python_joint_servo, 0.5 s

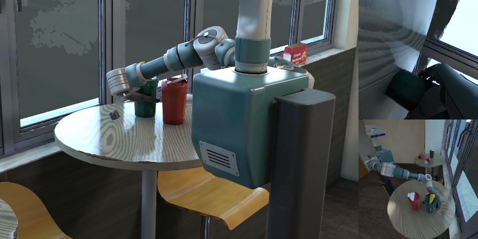R joints 99 18 -131 58 -132 77 -149, 736 -304 1115, -10 -92 -38, 99 -6 -12, 96, tips 15 -10 124, 21 102 126, 4 102 126, -12 102 122, -27 103 103. Torso joints 806. Camera -730 986 1655, 68 -67 -30, -70 -72 3
arm.servo_j([1.735, 0.310, -2.282, 1.016, -2.297, 1.353, -2.593])
arm.gripper.move(0.096)
arm.move_thumb(0.015, -0.010, 0.124)
arm.move_index(0.021, 0.102, 0.126)
arm.move_middle(0.004, 0.102, 0.126)
arm.move_ring(-0.012, 0.102, 0.122)
arm.move_little(-0.027, 0.103, 0.103)
torso.move(0.806)

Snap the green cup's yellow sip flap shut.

arm.servo_j([1.737, 0.215, -2.216, 0.958, -2.274, 1.429, -2.642])
arm.move_thumb(0.015, -0.009, 0.124)
arm.move_index(0.021, 0.101, 0.125)
arm.move_ring(-0.012, 0.103, 0.122)
arm.move_little(-0.028, 0.104, 0.102)
